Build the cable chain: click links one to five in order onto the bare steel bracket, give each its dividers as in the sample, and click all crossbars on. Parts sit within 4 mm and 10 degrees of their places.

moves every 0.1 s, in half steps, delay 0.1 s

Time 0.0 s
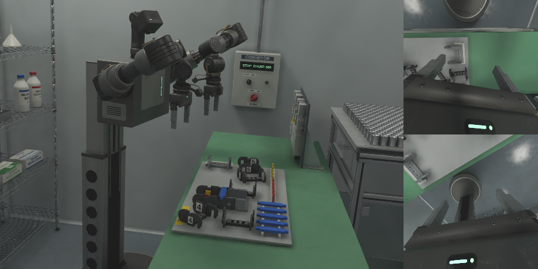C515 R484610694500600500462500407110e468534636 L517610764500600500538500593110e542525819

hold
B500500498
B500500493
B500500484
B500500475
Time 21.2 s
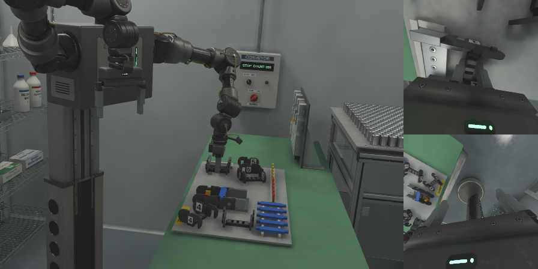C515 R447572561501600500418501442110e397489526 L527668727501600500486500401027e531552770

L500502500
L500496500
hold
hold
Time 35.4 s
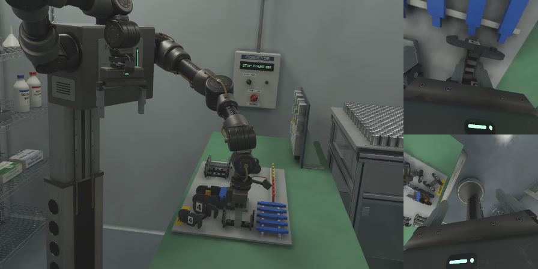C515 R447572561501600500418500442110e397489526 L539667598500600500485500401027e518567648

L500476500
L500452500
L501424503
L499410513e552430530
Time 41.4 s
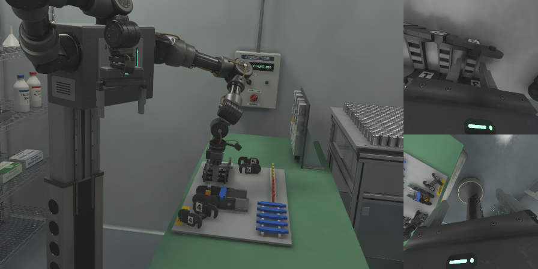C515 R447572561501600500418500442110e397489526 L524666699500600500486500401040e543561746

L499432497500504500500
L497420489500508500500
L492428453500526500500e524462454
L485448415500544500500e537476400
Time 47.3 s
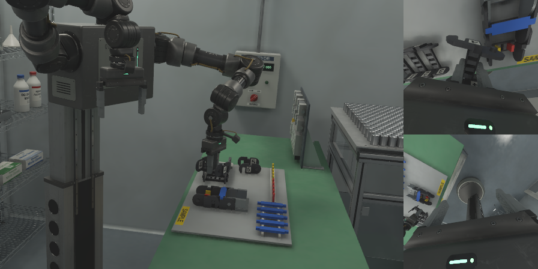C515 R447572561501600500418500442110e397489526 L519647670500600500452499412027e550553712

L515526585501448498500
L508534555501466498500
L505536527500480500500
L503526507500490500500
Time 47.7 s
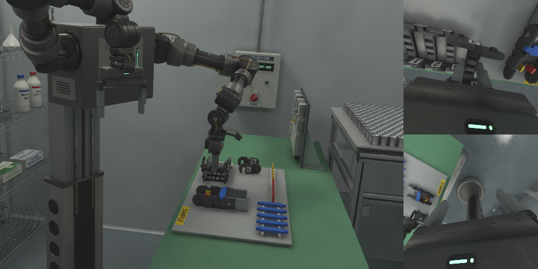C515 R447572561501600500418500442110e397489526 L521652685500600500483500401027e548556732

hold
hold
hold
hold
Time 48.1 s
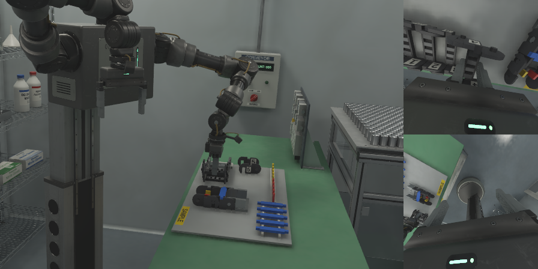C515 R447572561501600500418500442110e397489526 L522655686500600500486500401027e547558734

hold
L500500500
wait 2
L500504500
L500508500500498500500
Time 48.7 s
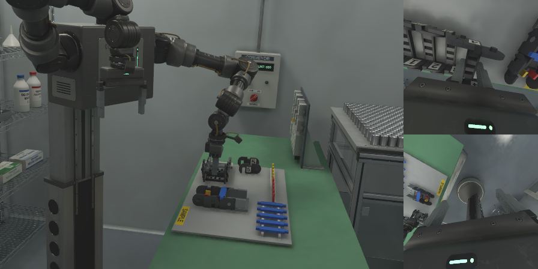C515 R447572561501600500418500442110e397489526 L522655686500600500486500401027e547558734

L500516500
L501520498
L500526500
L500530500e497514493
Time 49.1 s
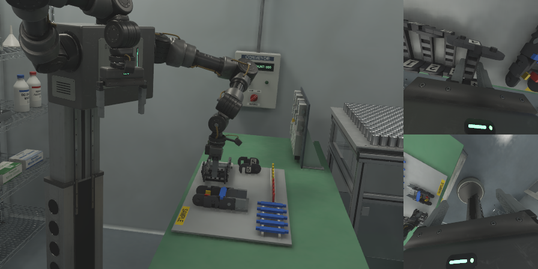C515 R447572561501600500418500442110e397489526 L522658686500600500487500401027e547560734

L500534500
L500532500
L499530502
L500528500
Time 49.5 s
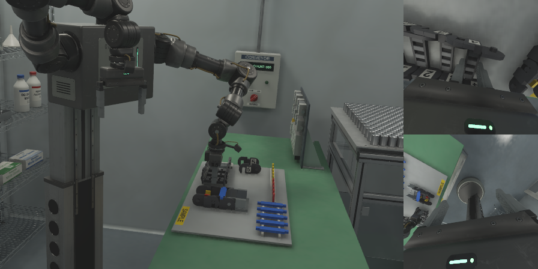C515 R447572561501600500418500442110e397489526 L522665686500600500487500401027e546563732

L500524500
L500520500
L500520500
hold
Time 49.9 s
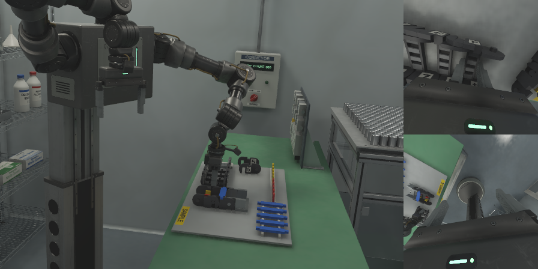C515 R447572561501600500418501442110e397489526 L522667686500600500487500401027e545565732

L500514500
L500506500
L500500500
L500496500
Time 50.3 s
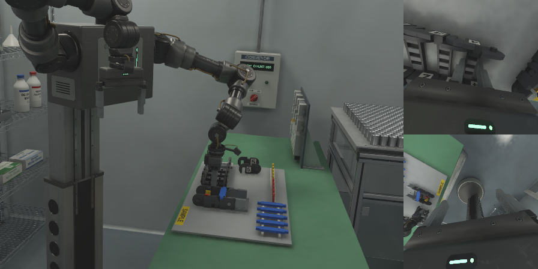C515 R447572561501600500418500442110e397489526 L522667686500600500487500401027e545565732

L500494500
hold
hold
hold
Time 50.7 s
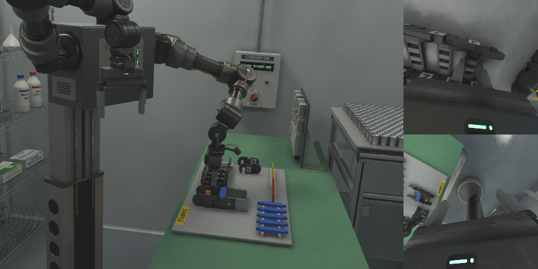C515 R447572561501600500418500442110e397489526 L522667686500600500487500401027e545565733

L500498500500500500513
hold
hold
hold
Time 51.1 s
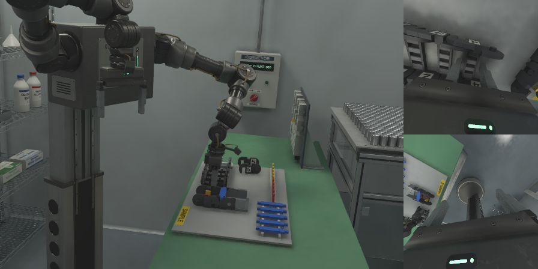C515 R447572561501600500418500442110e397489526 L522667685500600500487500401040e545565733

L500496500
L500476500
L500452500
L504426505500492500500
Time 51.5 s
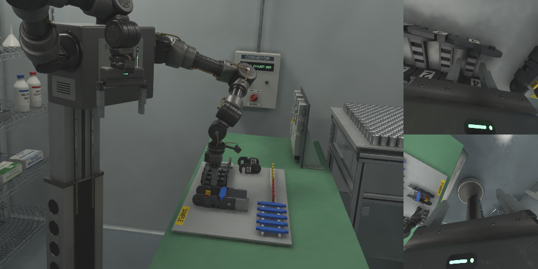C515 R447572561501600500418500442110e397489526 L522664685500600500487500401040e546564733

L511414516500482500500e508438524
L536430548502458501500
L561460583502432501500
L578484605502412501500
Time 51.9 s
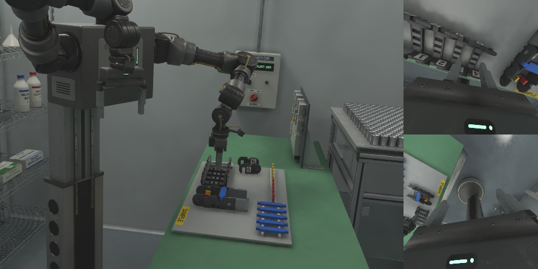C515 R447572560501600500418500442110e397489526 L527649692500600500507500400040e547553740

L581496612500402500500
L580500606500400500500
L581500605500398500500
L578500601500402500500
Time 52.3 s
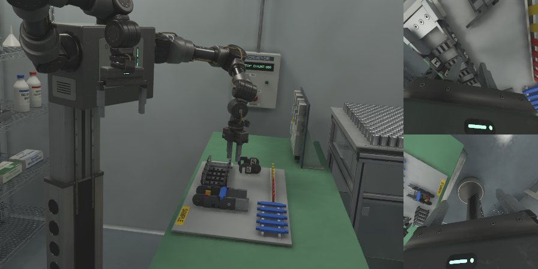C515 R447572561501600500418500442110e397489526 L544648714500600500570500428040e537547763

L577500600501408498500
L569506590501422498500
L555516577500440500500
L536526551500460500500e499500502
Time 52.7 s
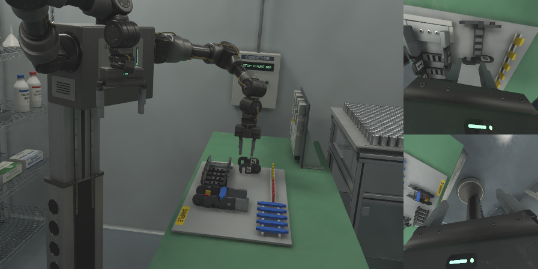C515 R447572561501600500418500442110e397489526 L558649733500600500598500481040e529545774

L521530527501476498500
L509520508501488498500
L501508503
hold
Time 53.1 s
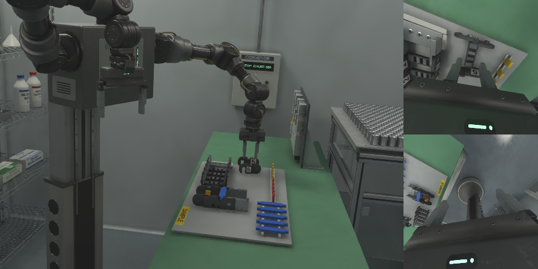C515 R447572561501600500418500442110e397489526 L563654739500600500600500498040e529546774

hold
L500500500
hold
L501508498
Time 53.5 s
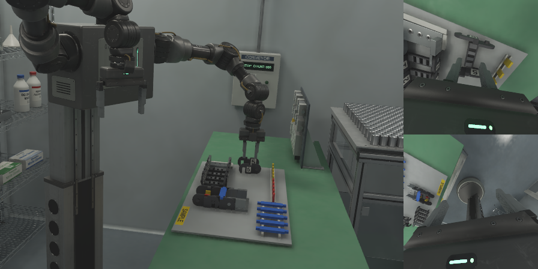C515 R447572561501600500418500442110e397489526 L563654739500600500600500497040e529546774

L500524500
L498542499
L499556502
L500556500
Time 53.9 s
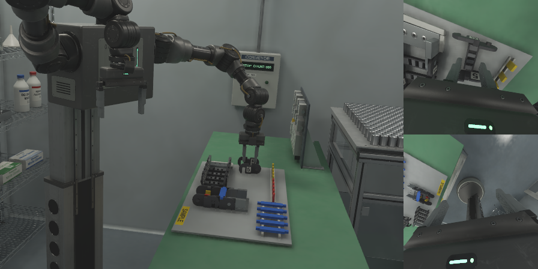C515 R447572561501600500418500442110e397489526 L563659738500600500600500497040e531548772

L500544500
L500526500
hold
hold
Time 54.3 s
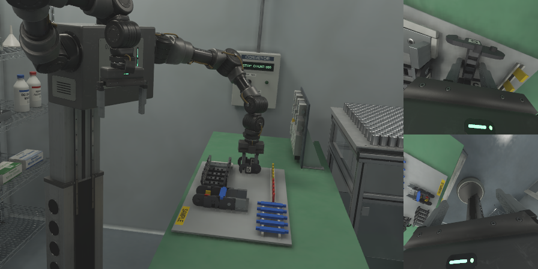C515 R448572561501600500418500442110e397489526 L563668739500600500600500497040e533553768

hold
hold
L500500500500500500460
hold
hold
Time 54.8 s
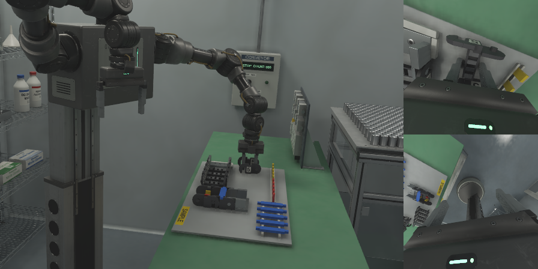C515 R447572561501600500418500442110e397489526 L563668739500600500600500497040e533553768

hold
hold
hold
L500488500
L500468500
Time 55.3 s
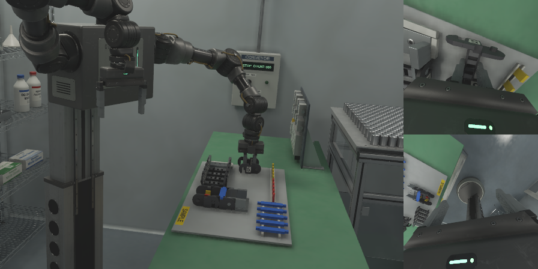C515 R447572561501600500418500442110e397489526 L563668739500600500600500497027e533553768

L500444500
L498422499500502500500
L488418481500514500500
L468430449500534500500
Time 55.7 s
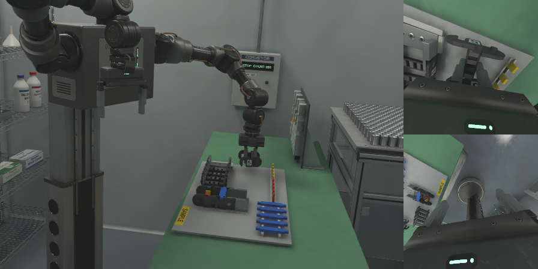C515 R447572561500600500418500442110e397489526 L563657739500600500600500497027e530548773

L449454419502552501500
L438476400501564503500e531496462
L435494393501572503500
L434500390499580502500
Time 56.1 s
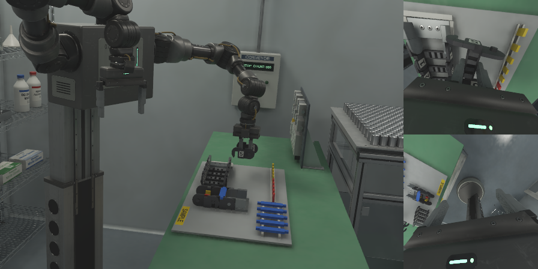C515 R447572561501600500418500442110e397489526 L554647725500600500594500465027e532545771

L432502394500582500500
L433500396500582500500
L432498394499582502500e548516398
L432498394499580502500e545514387
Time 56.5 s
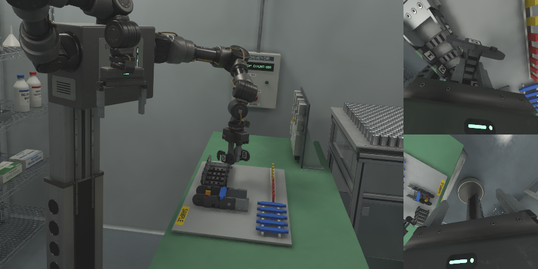C515 R447572561500600500418500442110e397489526 L540647703500600500559500419027e541548756

L435500393500576500500e540518376
L435504400500566500500e530522377
L444514413499554502500e519520387
L458526436499540502500e507524413
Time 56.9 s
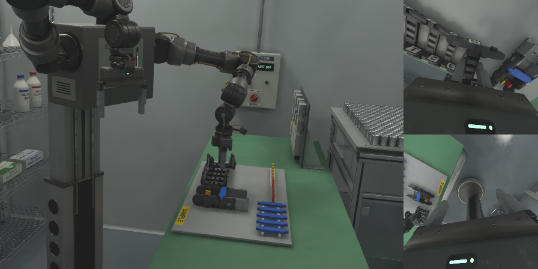C515 R447572561501600500418500442110e397489526 L526647681500600500509500400027e549552731

L473534460500528500500e500530443
L487534483498516499500
L496524495
L500512500
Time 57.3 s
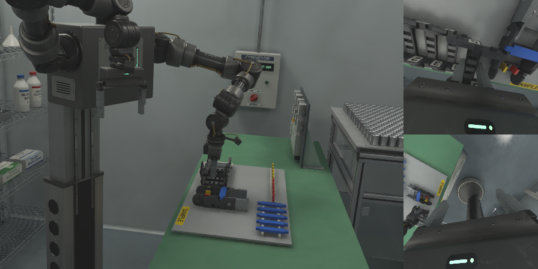C515 R447572561501600500418500442110e397489526 L520653672500600500487500401027e549558718

L500502500500500500500
hold
L500498500
hold
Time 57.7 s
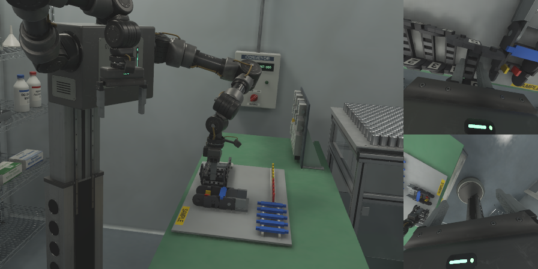C515 R447572561501600500418500442110e397489526 L520655672500600500487500401027e549559718

hold
hold
hold
L500504500
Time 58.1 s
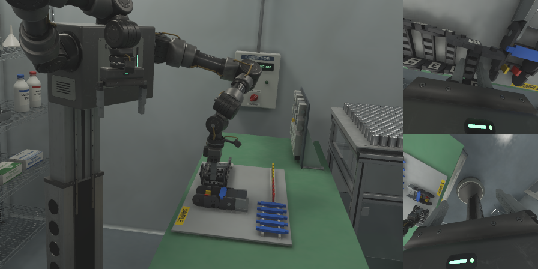C515 R447572561501600500418500442110e397489526 L520655672500600500487500401027e549559718

L500508500
L500514500
L500520500
L500528500
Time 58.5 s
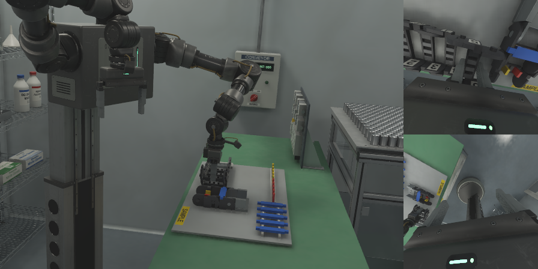C515 R447572561501600500418500442110e397489526 L520657672500600500487500401027e549560718

L500532500
L500532500
L500532500
L499530502
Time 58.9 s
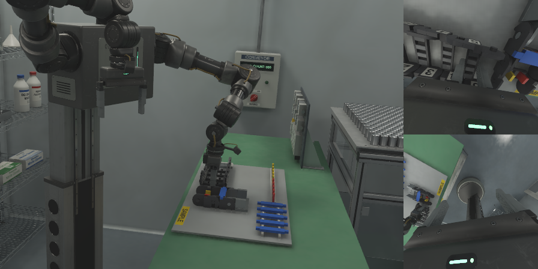C515 R447572561501600500418500442110e397489526 L520663672500600500487500401027e548564718

L499528502
L500522500
L500520500
hold
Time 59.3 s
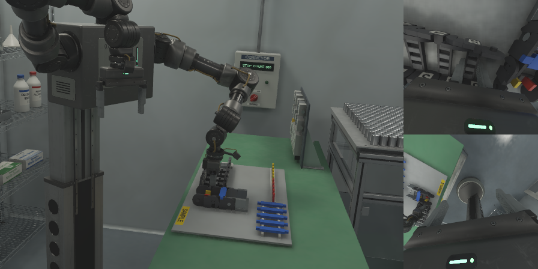C515 R447572561501600500418500442110e397489526 L520667672500600500487500401027e547567718

hold
L500512500
L500506500
L500500500
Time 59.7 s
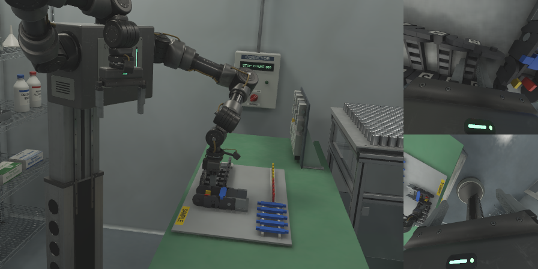C515 R447572561501600500418500442110e398489526 L520668672500600500487500401027e546567717

L500494500
hold
hold
hold
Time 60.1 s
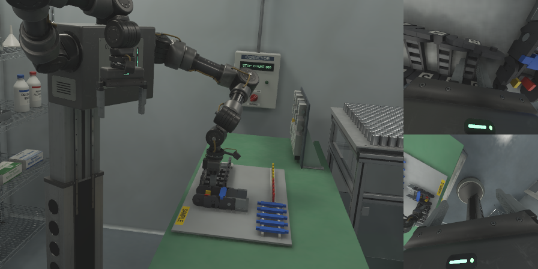C515 R447572561501600500418500442110e397489526 L520667672500600500487500401027e547567718

hold
L500496500500500500510
L500498500500500500509
hold
hold
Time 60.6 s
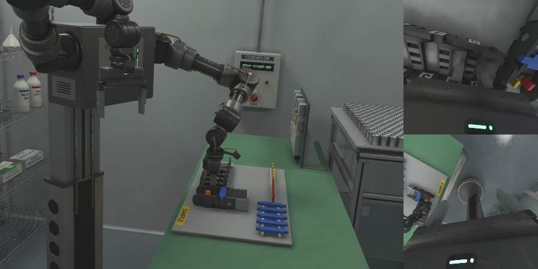C515 R447572561501600500418500442110e397489526 L520667672500600500487500401035e547567718

L497496501
L499478502
L500458500
L503434499e516450501
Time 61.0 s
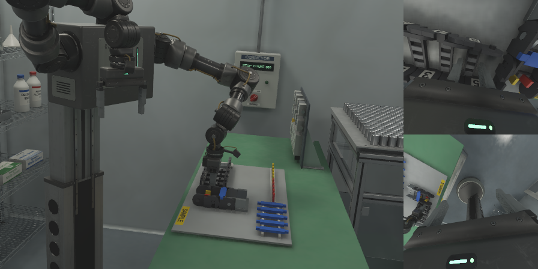C515 R447572561501600500418500442110e397489526 L520664672500600500487500401036e547566718

L510420504
L544428520
L578450537
L606474550
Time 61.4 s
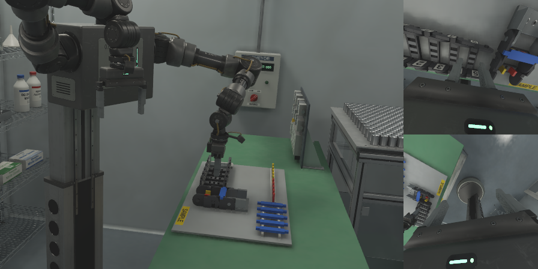C515 R447572560501600500418500442110e397489526 L526650674500600500487500401036e550555721

L612492551500502500500
L617500554
L615500553e491480544
L613500549500500500500
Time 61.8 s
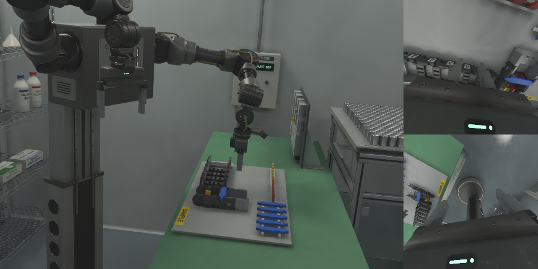C515 R448572561501600500418500442110e397489526 L549648685500600500486500401036e548549736

L610500550
L610500550
L604504549
L589518542
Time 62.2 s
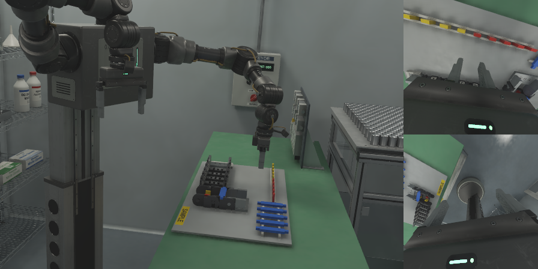C515 R447572561501600500418500442110e397489526 L572648695499600500486500401036e547547741

L566532530
L539538517
L515536507
L500522500
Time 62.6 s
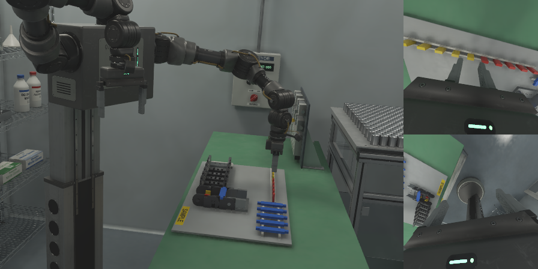C515 R447572561501600500418500442110e397489526 L584654700499600500486500401036e548550737

L498508499
hold
L500500500
L500502500500502500494
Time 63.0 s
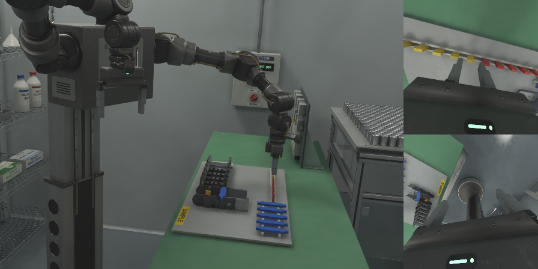C515 R447572561501600500418500442110e397489526 L584656700500600500486500401036e548552736

L500518500
L500532500500500500500
L498538499
L500532500
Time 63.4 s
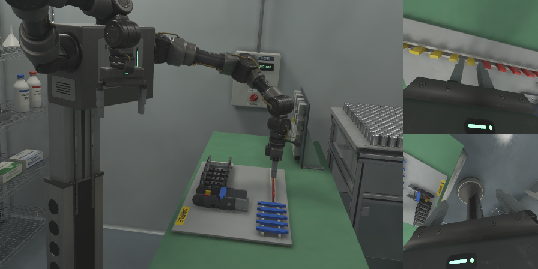C515 R447572561501600500418500442110e397489526 L584660700500600500485500401030e548554735

L500518500
hold
L498500499
hold
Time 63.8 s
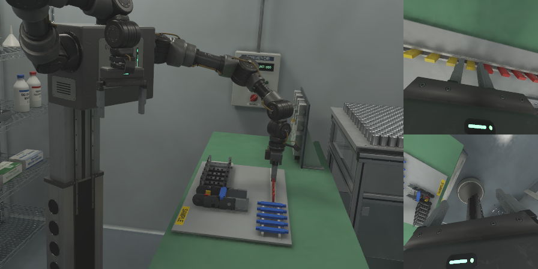C515 R447572561501600500418500442110e397489526 L584664700500600500485500401030e548557733

hold
hold
L500500500500500500470
hold
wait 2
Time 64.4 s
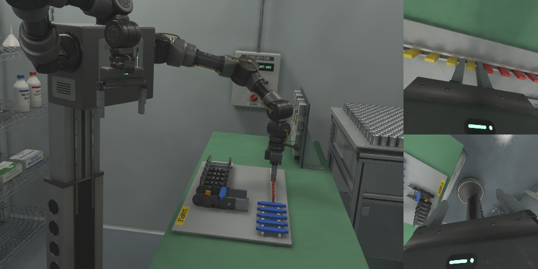C515 R447572561501600500418500442110e397489526 L584664700500600500485500401019e547557733

hold
hold
L500488500
L500466500
L500440500e502456520
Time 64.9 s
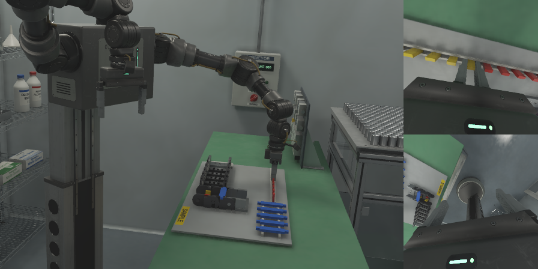C515 R447572561501600500418500442110e397489526 L584662700500600500485500401017e548556733

L499420502
L478416491
L441426477
L408452462
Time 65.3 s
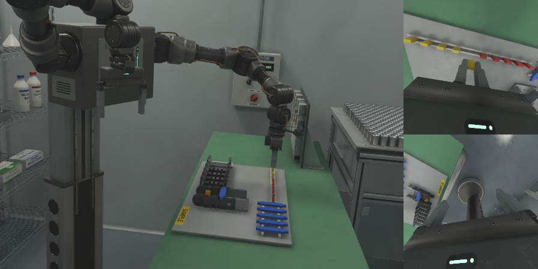C515 R447572561500600500418500442110e397489526 L581647699500600500485500401017e548547739

L388476453
L378496450
L378502450e506508480
L379502448e510508466
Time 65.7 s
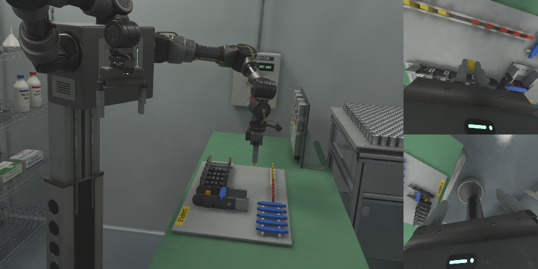C515 R447572561501600500418500442110e397489526 L558642690501600500485500401017e547545743

L379500448499498502500e511512455
L378502450e513518442
L380502451e513522423
L388514453e512528413
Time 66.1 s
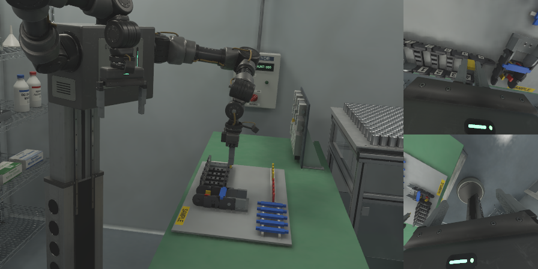C515 R447572561500600500418500442110e397489526 L534642680501600500486500401017e549547734

L397534457
L429554470
L464570487
L489568498
